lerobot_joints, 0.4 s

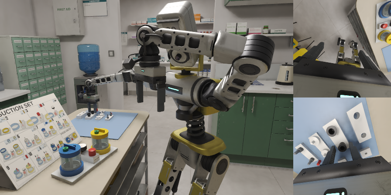R joints 76 91 -90 54 -81 79 -67, 278 -709 49, 0 0 -100, 49 -87 0, 42. L joints 140 44 -108 106 128 -98 59, 361 182 333, 0 0 -100, 0 -100 0, 110. Torso joints 423. Base. Camera 715 728 520, -51 -82 -25, -85 53 -1
{"right_j1.pos": 75.8, "right_j2.pos": 90.5, "right_j3.pos": -90.0, "right_j4.pos": 53.6, "right_j5.pos": -81.3, "right_j6.pos": 78.8, "right_j7.pos": -67.3, "right_grip.pos": 39, "left_j1.pos": 140.2, "left_j2.pos": 44.1, "left_j3.pos": -108.2, "left_j4.pos": 105.7, "left_j5.pos": 128.4, "left_j6.pos": -98.5, "left_j7.pos": 58.7, "left_grip.pos": 100, "t1.pos": 422.6, "forward.pos": 0.0, "left.pos": 0.0, "turn_left.pos": 0.0}

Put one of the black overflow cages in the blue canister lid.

{"right_j1.pos": 75.8, "right_j2.pos": 90.5, "right_j3.pos": -90.0, "right_j4.pos": 53.7, "right_j5.pos": -81.3, "right_j6.pos": 78.7, "right_j7.pos": -67.3, "right_grip.pos": 2, "left_j1.pos": 140.2, "left_j2.pos": 44.1, "left_j3.pos": -108.2, "left_j4.pos": 105.7, "left_j5.pos": 128.4, "left_j6.pos": -98.5, "left_j7.pos": 58.7, "left_grip.pos": 100, "t1.pos": 422.6, "forward.pos": 0.1, "left.pos": 0.0, "turn_left.pos": 0.0}
